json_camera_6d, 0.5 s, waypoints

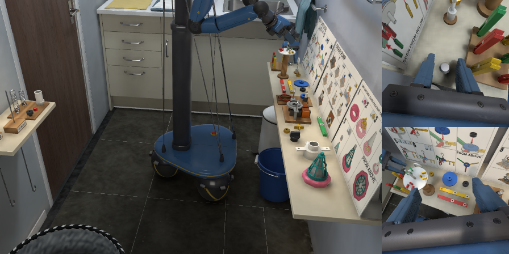R 475 -447 1871, 67 45 59, 36 50 -79, 94. L 612 -401 2279, 1 97 -22, -100 0 -5, 39. Base. Camera 1689, 2 -85 -53
{"right": {"position": [0.475, -0.447, 1.871], "rotation": [0.649, -0.740, -0.177, 0.358, 0.503, -0.786], "gripper": 0.094}, "left": {"position": [0.612, -0.401, 2.279], "rotation": [0.044, -0.224, -0.973, -0.999, 0.001, -0.045], "gripper": 0.039}, "base": [0.000, 0.000, 0.000]}

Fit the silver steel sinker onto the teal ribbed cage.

{"right": {"position": [0.475, -0.447, 1.871], "rotation": [0.649, -0.740, -0.177, 0.358, 0.503, -0.786], "gripper": 0.094}, "left": {"position": [0.612, -0.399, 2.279], "rotation": [0.040, -0.217, -0.975, -0.999, 0.006, -0.043], "gripper": 0.000}, "base": [0.000, 0.000, 0.000]}
